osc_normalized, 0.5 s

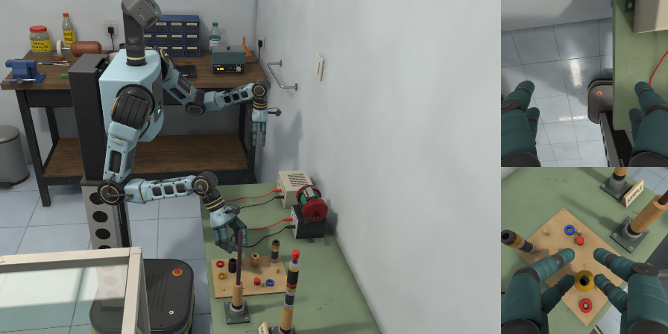R 399 -388 871, 47 -39 -79, -64 -77 0, 20, tips 19 -19 131, 19 18 131, -19 19 132, -19 -20 131. L 497 255 930, 0 0 -100, 0 -100 0, 112, tips 19 66 131, 19 -66 131, -19 -66 131, -19 66 131. Base. Camera 356 -1455 1810, 6 85 -52, 100 -4 5

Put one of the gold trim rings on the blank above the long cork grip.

[-0.046, -0.286, 0.632, 0.002, -0.006, 0.306, 0.63, 0.000, 0.000, 0.000, 0.000, 0.000, 0.000, 0.000, 0.000, 0.000, 0.000, 0.008, -0.006, 0.000, 0.000, 0.000, 0.000, 0.000, 0.000, -1.00, 0.000, 0.000, 0.000, 0.000, 0.000, 0.000, 0.000, 0.000, 0.000, 0.000, 0.000, 0.000, 0.000, 0.000, 0.000]
